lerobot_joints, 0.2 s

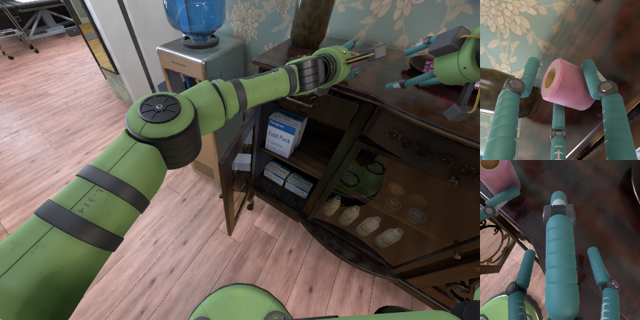R joints 49 65 -3 110 64 -92 -13, 534 -417 1106, 80 0 -61, 33 -84 43, 79. L joints 97 -20 -95 44 38 -14 -148, 634 -329 1100, 62 -77 -12, -71 -49 -50, 54. Torso joints 637. Camera 128 -6 1303, 65 -4 -76, -6 -100 0
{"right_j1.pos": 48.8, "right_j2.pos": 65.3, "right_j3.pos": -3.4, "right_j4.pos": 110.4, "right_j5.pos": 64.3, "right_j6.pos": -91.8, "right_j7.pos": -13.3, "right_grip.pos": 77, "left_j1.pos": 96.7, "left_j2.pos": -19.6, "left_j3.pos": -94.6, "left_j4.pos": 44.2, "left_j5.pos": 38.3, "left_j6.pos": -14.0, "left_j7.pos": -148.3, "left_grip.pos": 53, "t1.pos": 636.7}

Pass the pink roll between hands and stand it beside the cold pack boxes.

{"right_j1.pos": 53.0, "right_j2.pos": 64.0, "right_j3.pos": -5.8, "right_j4.pos": 111.6, "right_j5.pos": 67.2, "right_j6.pos": -95.9, "right_j7.pos": -12.2, "right_grip.pos": 77, "left_j1.pos": 96.4, "left_j2.pos": -8.8, "left_j3.pos": -89.7, "left_j4.pos": 63.2, "left_j5.pos": 32.0, "left_j6.pos": -18.7, "left_j7.pos": -145.4, "left_grip.pos": 49, "t1.pos": 636.7}
